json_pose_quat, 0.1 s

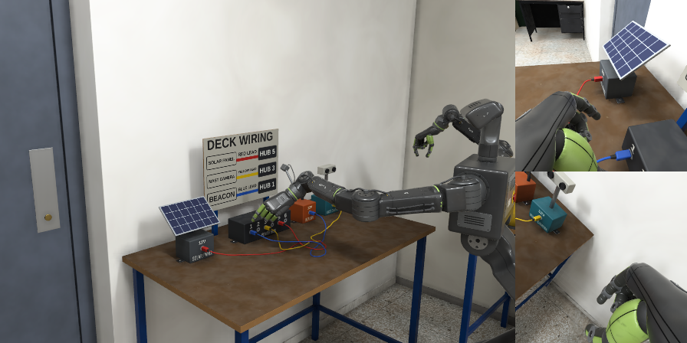R 360 -390 284, 0 1 -100, 100 0 0, 17, tips 15 24 124, 15 70 126, 6 44 74, -10 40 66, -21 39 60. L 711 404 120, 62 -4 -78, -8 -100 -1, 53, tips 16 0 124, 15 -93 125, 6 -43 74, -10 -40 66, -21 -39 59. Base. Camera -268 1787 692, 57 -79 -23, -81 -59 0
{"right": {"position": [0.360, -0.390, 0.284], "rotation": [0.004, -0.706, -0.708, -0.001], "gripper": 0.017, "thumb": [0.015, 0.024, 0.124], "index": [0.015, 0.070, 0.126], "middle": [0.006, 0.044, 0.074], "ring": [-0.010, 0.040, 0.066], "little": [-0.021, 0.039, 0.060]}, "left": {"position": [0.711, 0.404, 0.120], "rotation": [0.008, 0.943, -0.040, 0.331], "gripper": 0.053, "thumb": [0.016, 0.000, 0.124], "index": [0.015, -0.093, 0.125], "middle": [0.006, -0.043, 0.074], "ring": [-0.010, -0.040, 0.066], "little": [-0.021, -0.039, 0.059]}, "base": [0.000, 0.000, 0.000]}

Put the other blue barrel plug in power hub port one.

{"right": {"thumb": [0.015, 0.025, 0.125], "little": [-0.022, 0.039, 0.060]}, "left": {"position": [0.683, 0.408, 0.149], "rotation": [0.009, 0.943, -0.041, 0.330], "gripper": 0.054, "thumb": [0.015, 0.000, 0.124], "little": [-0.022, -0.039, 0.059]}}
